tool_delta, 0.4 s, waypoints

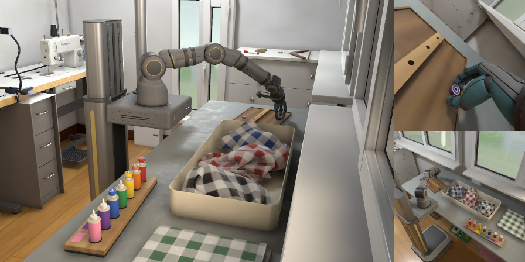R 412 559 1876, 3 100 4, 63 -5 78, 29, tips 13 19 104, 20 60 106, 6 60 105. Base. Camera 580, 1 32 95, 100 -2 0

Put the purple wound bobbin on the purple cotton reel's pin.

R500501500500500500484t500507501i500489500m500491500 B500500500
